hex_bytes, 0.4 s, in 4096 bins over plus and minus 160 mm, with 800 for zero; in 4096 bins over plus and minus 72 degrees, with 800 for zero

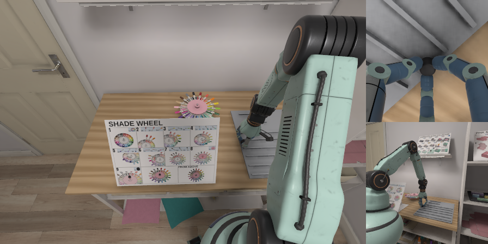R 301 713 452, 0 100 0, -97 0 -23, 16, tips 0 -15 146, 14 8 146, -14 8 147. Base. Camera 741, 0 78 63, 100 0 0

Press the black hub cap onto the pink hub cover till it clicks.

8008006E3800800800FDE800800800800800800800800800800800800
